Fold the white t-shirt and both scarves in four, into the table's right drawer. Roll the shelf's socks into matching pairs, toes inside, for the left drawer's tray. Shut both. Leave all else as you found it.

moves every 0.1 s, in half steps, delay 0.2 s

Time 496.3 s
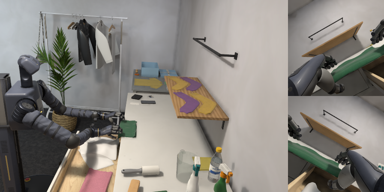C520 R466733659580557520558419500065t515507624i521587625m504587625r487588621l473589609e402700573 L465733707580557480442581500066t515493624i521413625m504413625r487412621l473410609e335725729

R526500501 L526502501
R522500500l499500500 L524500500i500501500r500501500
R516500500 L518500500
R510500501t500502500i500497500m500497500r500497500l499498500e504492504 L510498501t500497500i500503500m500503500r500503500l500503500
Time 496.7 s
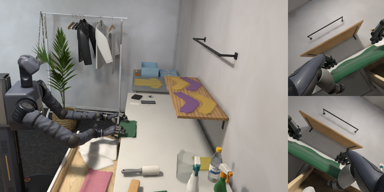C520 R471733659580557520558419500065t515507624i521587625m504587625r487588621l473589609e402700574 L471733707580557480442581500066t515493624i521413625m504413625r487412621l473410609e340728721

R504498500t501508500i500495500m501498500 Lt500491500i500505500
R500496500t500504500m500497500r500497500l500501499 L498496502t500497500i500503500r500503500
R496494500t500506500i500496500m500498500r500493500l500497499 L498494500t500495500i500504500m500502500r500507500l500506500
R496492498t501515499i500491500m500494500r500493500l499496498 L498492500t501486498i499509499m500506499r500507500l500507500
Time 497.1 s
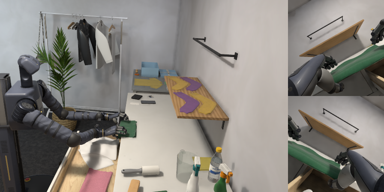C520 R472733659580557520558419500057t515512624i521583625m504585625r487585621l473584611e403699575 L472733707580557480442581500057t515488624i521417625m504415625r487415621l473413609e341728720

R496492500t500502500i500497500r500496500l499502499 L496492500t500497500i500504500m500505500r500504500l500504500
R496492500t500505500i500496500m500497500r500496500l499498499 L496490500t500493499i500505500r500504500l500504500
R496492500t501513497i500491499m500494499r500494500l500494500 L496490500t500496500i500504500m500503500r500506500l500505500
R496492500t500501500i500497500m500495500r500496500l500497499 L496492500t500493499
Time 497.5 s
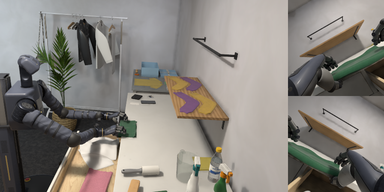C520 R472731659580557520558419500046t515518624i521577625m504580625r487579621l472583610e403698574 L472731707580557480442581500045t515482624i521423625m504420625r487421621l473420609e341726724

R496492500l500497500 L496492500t500501501i500502500m500503500r500502500l500502500
R496494502t499500501i500500501m500500501r500496500l500495500 L496492502t500498500i500502500m500501500r500503500l500503500
R498494502t501515497i500492499m500498499l500494500 Lt501488498i500507499m500504500r500503500
R498496502t500503500i500496500m500495500r500496500 L496498500t500497500i500504500m500505500r500504500l500504500
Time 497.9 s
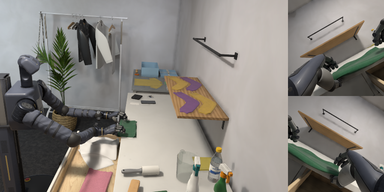C520 R471730658580557520558419500038t515521624i521574625m504575625r487574621l472576609e403698573 L471730707580557481442582500038t515478624i521427625m504423625r487426621l473424609e340722730

R498496500l500498500 L496496500
R496496498t499496502i500499501r500497500l500497500 Lt499506501i500502501m500504500r500503500l499504500
Rm500496501r500497500 L498496500m500504501
R498498500t500505499i500497500m500499500r500495500l500496500 Li500504500m500504500r500504500l500504500
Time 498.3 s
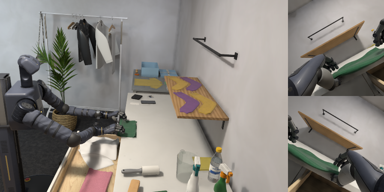C520 R470729659580557520558419500029t515526624i521569625m504570625r487570621l472571609e403698573 L470729707580557480442581500030t515475624i521431625m504428625r487431621l473428609e340721732

R498498500t500502500i500497500m500497500r500497500l500497500 L498496500t500501500i500503500m500505500l500503500
R498498502t501507498i500496499m500498499r500495500l500495500 Lt500497500m500501500r500505500l500505500
R498498500t502518494i500490497m500494498l500496500 L498498500t501485497i500507498m500503499r500504500
Rt500502500i500498500m500499500 Lt500496500i500501500m500502500r500501500l501500500
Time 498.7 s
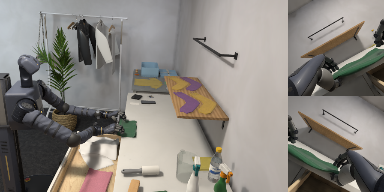C520 R470729659580557520558419500022t515529624i520565625m504568625r487565621l472567609e403698573 L470728707580557480442581500027t515476624i521435625m504433625r487435621l472433609e340719734

Rt500509498i500495499m500497500r500498500l500498500 Lm500501500r501500500l501500500
Rt499491504i501503502m500499501r501500500l500501500 Lt500494498i500504499m500503499r500504500l500504500
Rt500500501i500499500m500499500r500497500l500497500 Lt500500501i500501500m500503500r500501500l499501500
Rt501512496i500493498m500495499r500497500l500496500 L498500500t500495499i500503499m500502499r500503500l499504500
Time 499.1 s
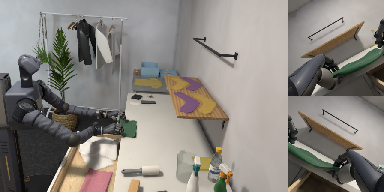C520 R470728659580557520558419500009t516538622i521560624m504564625r488562621l473564609e403698572 L470728707580557480442581500019t515470623i521438625m504435625r488437622l473435609e340719735

Rt499496501i500501501m500498501r500501500l500501500 Lt501485496i500507498m500504499r500502500
R498498500i500503501m500499501 Lt500498500i500499500m500501500r500502500l500502500
Rt499488503i500505502r500503500l500503500 Lt501490497i500504499m500503500r500502500l500502500
Rt500495501i500502500 Lt500505502i500497501m500498501l500501500
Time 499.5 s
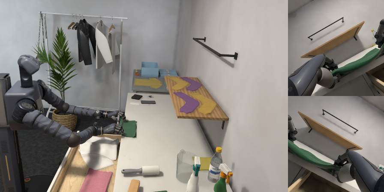C520 R470728659580557520558419500010t515536624i521560625m504562625r488562621l473564609e403698572 L470728707580557480442581500005t515460622i521442624m504439624r488440622l472439609e340719735

Rt500499500 Lt500498500i500502500m500501500r500502500l500502500
Rt500502500i500498500m500499500r500496500l500496500 Lt501492497i500505498m500502499
Rt501507498i500496499m500498499r500493500l500493500 L498500500t502482493i499510497m500505498r500502500
R498502500t500504500i500497500m500496500r500497500l500497500 Lt502480491i499511496m500506498l500501500
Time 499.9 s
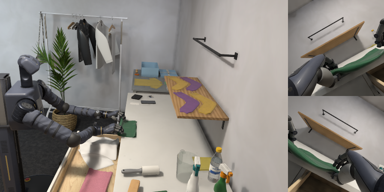C520 R470728659580557520558419500016t515531624i521562625m504562626r488562622l473564609e403698572 L470728707580557480442581500004t516460622i521442624m504439624r488442622l472440609e340719735

Rt501507498i500497499m500498499r500496500l500496500 L496502500t503477489i499514495m501507498
R496504500t501514495i500493497m500496498 L496504500t504477489i499516494r500501500l500501500
R496504502t500499500i500499500m500499500r500497500 Lt504477488m501507497r500502500l500502500
R498504502t501508498i500496499m500497500r500497500l500498500 L498502500t504476487i500517493m500508497r500503500l500502500
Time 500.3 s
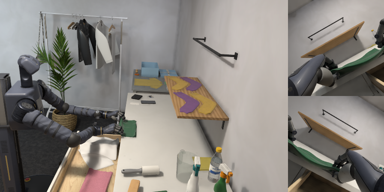C520 R469729658580557520558419500003t516540622i521557624m504558624r488557622l472558609e403698572 L469729707580557480442581500000t515456621i520442625m504441624r488443622l472441609e339720734

R498502500t502519492i499489496m500494498 Li500518493m500509497l500502500
Rt503528486i499485493m501491496l500498500
Ri499484493r500498500l500498500 L500500500r500502499l500501500
Lt504475487r500503499l500502500
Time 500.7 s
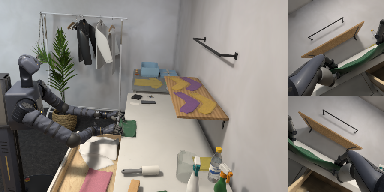C520 R469729659580557520558418500001t516541622i521557624m504557625r487555622l472556609e403698572 L469729707580557480442582500000t515457621i520442625m504442625r487445622l472444609e339720734

Rt503527486m500491496 Li501519492m500509496
R500502500i499483493l500499500 L500502500t505474486
Rt503528486r500497499
Rm500490496
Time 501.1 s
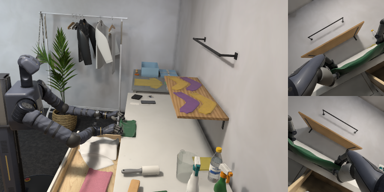C520 R469729659580557520558418500001t516542622i520557625m504557625r487555623l472555609e403698572 L469729707580557480442582500000t516457622i523442625m504442625r487446622l472445609e339721733

Ri500482493 Lt503473486
Rt504528485l500499500
Ri501481492r501497499
Rt504528485m501490496
Rl500499500
hold
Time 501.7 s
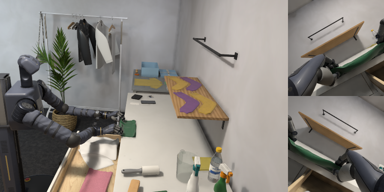C520 R469730659580557520558418500000t516542623i520558625m503556625r487553622l473553609e403699573 L469730707580557480442581500000t516457622i524442625m503442625r487446622l472446609e339721733

Rt503529485i498481492
hold
Rr500497499
R500498498m501489495
Ri497480492l500499500
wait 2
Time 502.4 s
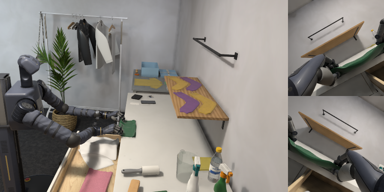C520 R469729658580557520558418500000t517542623i522557625m504556625r487552622l473553609e403698572 L469730707580557480442581500000t516457622i524442625m503442625r487446622l472446609e339721733

Rt504530484r500498500
hold
R500498500500500502500 L500492496
R498486500500500504500i504480491 L500484498500500504500e515446556
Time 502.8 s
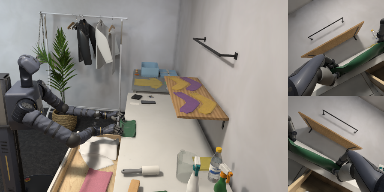C520 R469729658580557520558418500000t516542623i516557626m504555625r487551622l473552609e403698572 L469730707580557480442581500000t516457622i524442625m503442625r487446622l472446609e339721733

R494476499501500506500e509482493 L498476502499500506500e517426568
R492470499501500508500 L493474505501500508500e514426560
R490468499499500510500 L490470501501500510500e511432549
R490468499499500510500 L488468499499500510500e510434543
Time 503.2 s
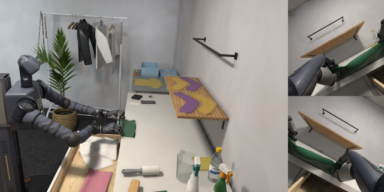C520 R468725658577560520561421500000t516542623i516557625m504555625r487550622l473552609e405695571 L468725707578560480439579500000t516457622i524442625m503442625r487446622l472446609e342708745

R490468499499500510500 L488470499499500510500e508438537
R488470499501500510500 L488470499501500510500
R488472499501500508500 L486472499501500510500
R488470497499498508500 L484470496499498508500
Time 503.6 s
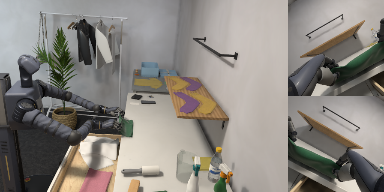C520 R465719658572566520567426500000t516542623i516557625m504555625r487550622l473552609e406692569 L465719707573565481433575500000t516457622i524442625m503442625r487446622l472446609e344695753

R486472495499496508500 L482472496499496508500
R485474492499492508500 L479472492499492508500
R485474490499490506500 L477474490499490508500
R485472488499490506500 L475474488499490508500
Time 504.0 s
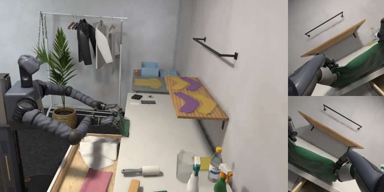C520 R462713657568570522571430503000t516542623i516557625m504555625r487550622l473552609e407689565 L461713706570570483429570497000t517457622i524442625m503442625r487446622l472446609e344686757

R483474488497490508500 L471474485499490506500
R481476484499490508500e501476466 L468474481497490506500
R480476482499488506500e501470466 L466476481497490508500
R480476480499488506500e498476464 L464476478499490508500
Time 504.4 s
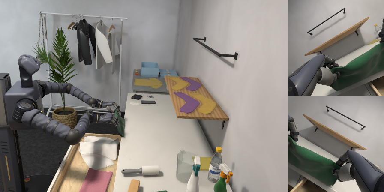C520 R458708655562574526574434509000t516542623i516557625m504555625r487550622l473552609e407685558 L455708703567573487426567491000t516457622i524442625m503442625r487446622l472446609e343681759

R480476480499490508500e496480463 L460478474499490508500r500502500e504482504
R478476478499490508500 L457478472499490506500e504486502
R478476476497490508500 L455476471499490506500e506488501
R478478474497490508500 L453476471499490508500
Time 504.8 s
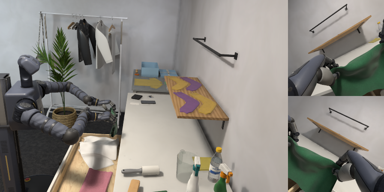C520 R453703651556577531577438515000t517543623i516557625m504555625r487550622l473552609e406680550 L446703698564576492424563484000t516457622i524442625m503442625r487447622l472446609e343678760

R476480474499490508500 L453480469499490508500
R474480473499488506500 L451480467499490508500
R476480474499490506500 L451480467499490506500
R484488482500494504500 L466488479500494504500
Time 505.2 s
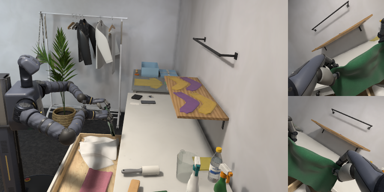C520 R448698645550580534578442522000t517542623i516557625m504555625r487550622l473552609e403675542 L436699692560580496422558478000t516457622i524442625m503442625r487447622l472446609e346677759

hold
R500500500
L502500502
hold
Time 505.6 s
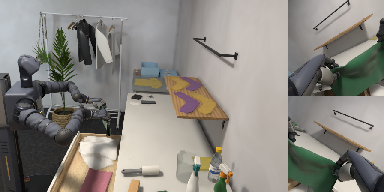C520 R446697643547581535579443524000t517542623i516557625m504555625r487550622l473552609e402674538 L431697689559581498421557476000t516457622i524442625m503442625r487447622l472446609e348677758

hold
B500500496
L500500500 B500500487
B500500474
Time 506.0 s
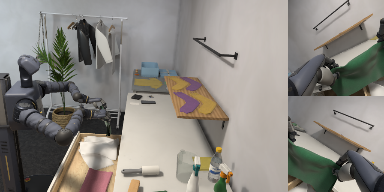C520 R446697642547581535579443524000t517542623i516557625m504555625r487550622l473552609e402674538 L431697689559581497421557476000t516457622i524442625m503442625r487447622l472446609e348677758

R500500496 L500500496 B500500461
B500500450
L500500496 B500500442
R500500498 B500500435
